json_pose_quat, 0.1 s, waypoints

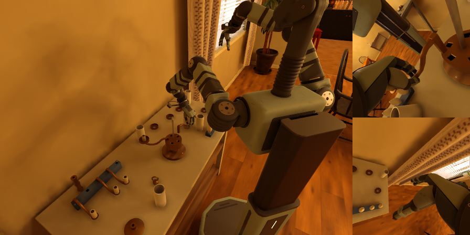R 555 -13 1331, 0 0 -100, 100 0 0, 81, tips 13 -11 103, 20 89 104, 5 90 105, -9 34 55. L 411 236 931, -1 1 -100, 85 53 -1, 7, tips 13 -30 104, 20 -49 105, 6 -49 105, -8 -36 47. Base. Camera -432 515 1642, 78 -18 -60, -25 -97 -2
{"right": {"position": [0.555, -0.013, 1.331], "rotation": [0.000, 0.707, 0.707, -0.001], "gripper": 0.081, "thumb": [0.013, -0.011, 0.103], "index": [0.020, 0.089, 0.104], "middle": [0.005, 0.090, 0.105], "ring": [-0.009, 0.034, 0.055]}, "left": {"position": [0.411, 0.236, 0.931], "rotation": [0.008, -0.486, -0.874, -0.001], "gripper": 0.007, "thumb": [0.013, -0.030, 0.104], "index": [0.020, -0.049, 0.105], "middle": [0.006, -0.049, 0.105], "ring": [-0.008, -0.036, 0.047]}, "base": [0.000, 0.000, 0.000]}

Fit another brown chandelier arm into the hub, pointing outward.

{"right": {"position": [0.554, -0.012, 1.331], "thumb": [0.013, -0.010, 0.103], "middle": [0.006, 0.090, 0.105], "ring": [-0.009, 0.034, 0.056]}, "left": {"position": [0.411, 0.237, 0.922], "rotation": [0.007, -0.516, -0.856, -0.004], "gripper": 0.000, "thumb": [0.014, -0.044, 0.099], "index": [0.018, -0.041, 0.102], "middle": [0.005, -0.042, 0.102], "ring": [-0.008, -0.035, 0.047]}, "base": [0.000, 0.000, -0.001]}
